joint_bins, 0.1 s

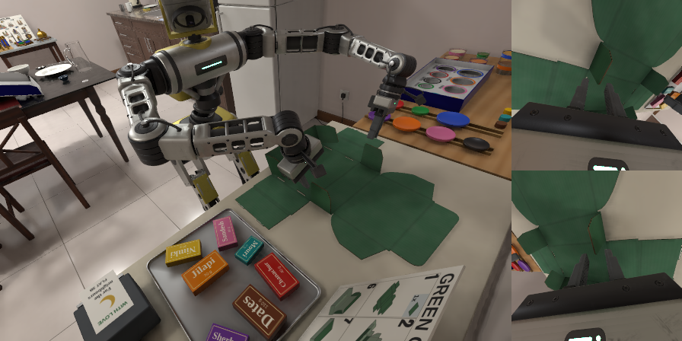R joints 83 21 -86 75 -84 72 -126, 523 -7 112, 1 38 -92, -3 -92 -38, 30. L joints 85 51 -88 69 -70 81 -154, 531 288 111, -1 -38 -92, 17 -91 37, 30. Torso joints 364. Base. Camera 864 -435 604, -62 45 -64, 65 75 -10

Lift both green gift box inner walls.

130 137 124 143 123 132 136 163 129 137 126 138 120 129 125 163 128 128 128 128
